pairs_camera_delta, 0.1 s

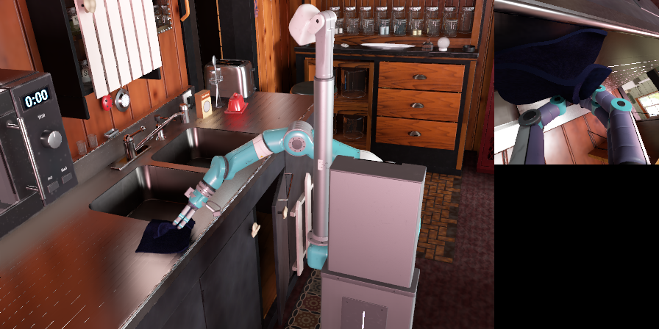R -219 187 1579, -63 78 6, 5 11 -99, 3, tips 0 -9 120, 10 9 122, -10 8 122. Camera 1839, -7 -89 -45

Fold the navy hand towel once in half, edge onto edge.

position x=+1 y=+2 z=-3 grip=-3 thumb thumb_x=+0 thumb_y=+9 thumb_z=-4 index index_x=+0 index_y=-8 index_z=-4 middle middle_x=+0 middle_y=-8 middle_z=-3
